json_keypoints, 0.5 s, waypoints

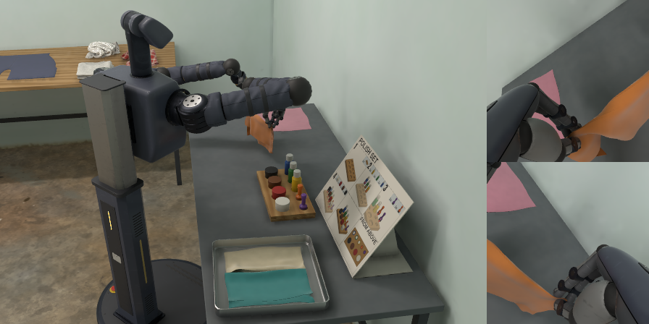R 515 -216 175, 3 -2 -100, 95 -32 4, 0, tips 17 33 124, 24 45 124, 6 43 124, -10 43 56, -22 42 51. L 603 -48 156, -7 4 -100, -80 59 8, 0, tips 15 -34 125, 25 -49 125, 8 -49 126, -10 -43 56, -22 -42 51. Base. Camera -996 -1266 1070, 68 54 -50, 62 -79 -1
{"right": {"points": [510.6, -213.6, 294.6, 505.2, -213.1, 174.3, 524.1, -219.5, 175.1], "thumb": [16.5, 33.4, 123.5], "index": [24.4, 45.4, 124.0], "middle": [5.6, 43.3, 123.6], "ring": [-10.2, 43.1, 56.1], "little": [-22.0, 41.7, 51.0]}, "left": {"points": [611.5, -52.5, 275.5, 594.7, -41.9, 156.7, 610.7, -53.8, 155.1], "thumb": [14.6, -34.2, 125.2], "index": [24.7, -49.4, 125.5], "middle": [8.3, -48.8, 126.4], "ring": [-10.2, -43.1, 56.1], "little": [-22.0, -41.7, 51.1]}, "base": [0.0, 0.0, 0.000]}

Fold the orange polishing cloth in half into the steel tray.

{"right": {"points": [510.9, -213.0, 312.3, 503.6, -211.0, 192.2, 522.8, -216.8, 192.6], "thumb": [16.9, 50.6, 117.3], "index": [20.7, 38.0, 120.5], "middle": [5.0, 37.6, 120.1], "ring": [-10.4, 43.4, 56.0], "little": [-21.5, 41.5, 51.2]}, "left": {"points": [601.3, -44.8, 313.2, 589.0, -36.6, 193.7, 605.3, -48.2, 192.9], "thumb": [17.5, -59.0, 115.6], "index": [20.2, -38.6, 120.8], "middle": [4.5, -36.7, 119.8], "ring": [-9.8, -41.9, 56.3], "little": [-21.4, -41.1, 51.8]}, "base": [0.0, 0.0, 0.001]}
